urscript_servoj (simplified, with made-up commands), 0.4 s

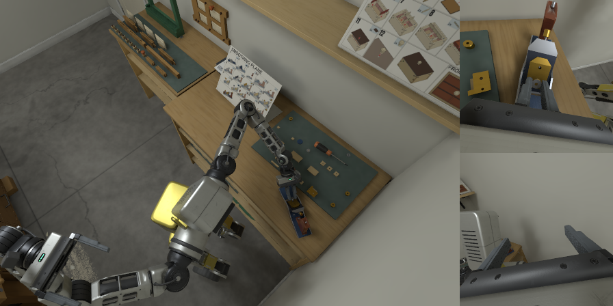R joints 59 145 47 71 -38 115 -158, -39 -273 683, 97 6 -24, 8 -99 7, 110. L joints 66 97 -94 123 -67 28 -50, 362 294 64, 43 -56 -71, -79 -61 0, 19. Torso joints 438. Base. Camera 314 -164 1321, -23 41 -88, 93 37 -7
right: servoj([1.0249, 2.5338, 0.8255, 1.2369, -0.6589, 2.0093, -2.7615])
right: rq_move(0)
left: servoj([1.1445, 1.6864, -1.6329, 2.1450, -1.1674, 0.4845, -0.8799])
left: rq_move(212)
set_torso([0.438])
set_base([0.000, 0.000, 0.0000])

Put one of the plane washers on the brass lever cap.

left: servoj([1.1337, 1.6638, -1.6360, 2.1407, -1.1951, 0.4642, -0.8538])
left: rq_move(221)
set_base([0.000, 0.000, -0.0005])
